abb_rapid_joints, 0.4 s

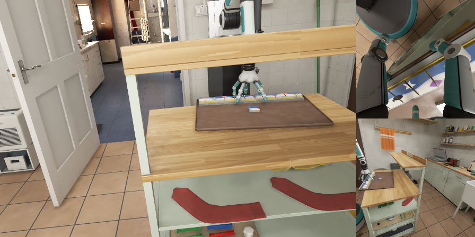R joints -7 38 129 0 14 8, 429 46 16, -1 0 -100, 100 -2 -1, 158, tips 0 -90 146, 63 -29 146, 69 95 129, -69 94 130, -62 -30 146. Torso joints 733. Base. Camera 1837 -217 496, -92 -8 -38, -5 99 -9
MoveAbsJ [-7.0,38.3,129.0,-0.1,13.6,8.2], vmax, fine, tool0;
g_MoveTo 158.1;
Set_thumb [0.0,-89.8,146.5];
Set_index [62.5,-29.0,146.0];
Set_middle [69.1,95.1,129.2];
Set_ring [-68.8,94.2,129.7];
Set_little [-62.3,-29.8,146.0];
Set_torso [733.2];
Set_base [0.0,0.0,0.0];

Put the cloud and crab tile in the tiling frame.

MoveAbsJ [-5.8,42.7,116.8,-0.2,20.5,7.0], vmax, fine, tool0;
Set_thumb [0.0,-89.6,147.0];
Set_index [54.4,-14.2,147.0];
Set_middle [69.3,95.5,129.2];
Set_ring [-69.3,94.8,129.0];
Set_little [-53.2,-14.9,146.5];
